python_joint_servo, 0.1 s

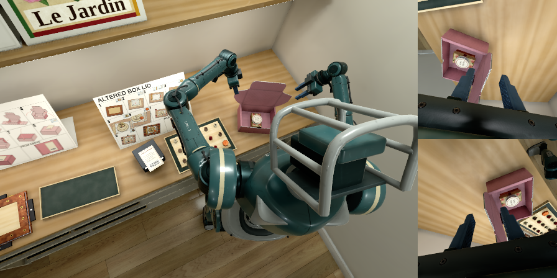R joints 54 28 -26 73 63 -106 -59, 566 -226 219, 4 38 -92, -99 15 2, 46. L joints 81 30 -81 73 96 -76 -41, 566 101 218, 3 -37 -93, 99 13 -1, 45. Torso joints 472. Base. Camera -94 296 1063, 40 -7 -91, 3 -100 9
right.servo_j([0.945, 0.482, -0.460, 1.267, 1.107, -1.844, -1.023])
right.gripper.move(0.046)
left.servo_j([1.406, 0.521, -1.412, 1.280, 1.669, -1.323, -0.720])
left.gripper.move(0.045)
torso.move(0.472)
base.move(0.000, 0.000, 0.000)

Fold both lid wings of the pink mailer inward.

right.servo_j([0.935, 0.471, -0.489, 1.270, 1.076, -1.831, -1.014])
right.gripper.move(0.034)
left.servo_j([1.399, 0.488, -1.433, 1.259, 1.643, -1.321, -0.706])
left.gripper.move(0.034)
